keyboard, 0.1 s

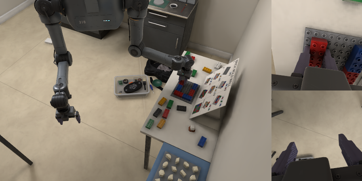R -403 1075 615, 0 100 0, -100 0 -9, 94. L 335 1166 997, 0 100 0, 87 0 -50, 30. Base. Camera 1193, -1 79 62, 100 1 0

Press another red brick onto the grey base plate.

L> d1 r4 z10
